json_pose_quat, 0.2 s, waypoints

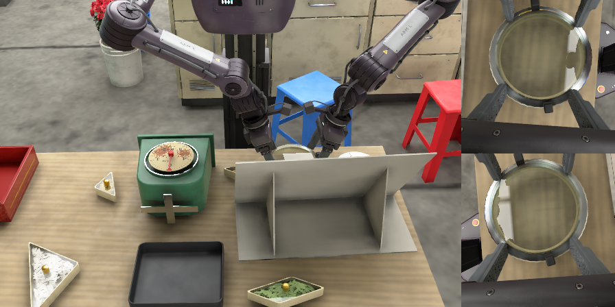R 352 87 48, -3 36 -93, 100 4 -1, 86. L 347 200 49, 2 -37 -93, -100 -5 0, 86. Base. Camera 1430 39 921, -78 -5 -62, -4 100 -3
{"right": {"position": [0.352, 0.087, 0.048], "rotation": [0.135, -0.683, -0.707, -0.120], "gripper": 0.086}, "left": {"position": [0.347, 0.200, 0.049], "rotation": [0.128, 0.710, -0.679, 0.136], "gripper": 0.086}, "base": [0.000, 0.000, 0.000]}

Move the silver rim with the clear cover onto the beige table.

{"right": {"position": [0.350, 0.093, 0.035], "rotation": [0.138, -0.681, -0.707, -0.130], "gripper": 0.085}, "left": {"position": [0.346, 0.197, 0.034], "rotation": [0.131, 0.709, -0.679, 0.139], "gripper": 0.085}}
